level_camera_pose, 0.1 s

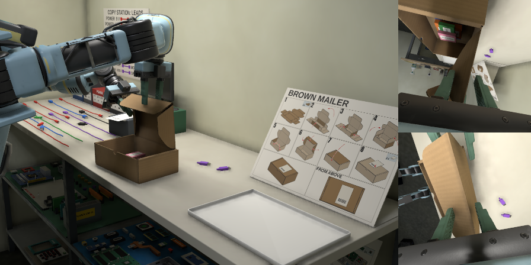R -147 276 1397, -6 100 -4, 74 8 66, 42. L -209 330 1476, 58 51 -63, 74 -1 67, 40. Base. Camera 495, 0 26 96, 100 -1 0
R463569599494600496574508566042 L448583619558551437574499567040 B500500500

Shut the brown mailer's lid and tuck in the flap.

R463570599490599492574513566043 L444584623556556439574499567043
